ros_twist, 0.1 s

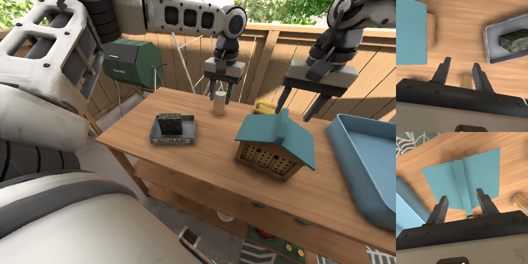R 488 -17 246, 1 0 -100, -6 100 0, 60. L 500 201 212, 0 0 -100, -6 100 0, 47. Base. Head 33 45. Camera 108 44 463, 59 38 -71, 54 -84 0

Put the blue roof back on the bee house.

right_twist: {linear: {x: -0.175, y: -0.077, z: 0.078}, angular: {x: 0.00, y: 0.00, z: 0.00}}
right_gripper: {position: 0.060}
left_twist: {linear: {x: 0.000, y: 0.000, z: 0.000}, angular: {x: 0.00, y: 0.00, z: 0.00}}
left_gripper: {position: 0.047}
cmd_vel: {linear: {x: 0.000, y: 0.000}, angular: {z: 0.00}}
head: {pan: 0.00, tilt: 0.00}
